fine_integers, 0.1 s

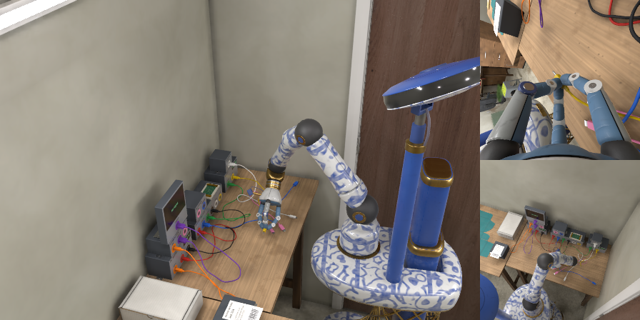R 416 -30 915, 7 74 -66, -7 -66 -75, 1, tips 0 -4 144, 11 3 146, -10 3 146. Base. Camera 140 1453 2189, 20 -82 -54, -98 -21 -4
41645,-2996,91533,-22958,1119,-448,135,0,-431,14385,1088,300,14617,-1004,280,14611,0,0,0

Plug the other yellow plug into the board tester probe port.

42491,-3508,92671,-22602,4216,-1853,412,0,269,13983,-1302,-426,13113,1298,-441,13108,-4,2,0
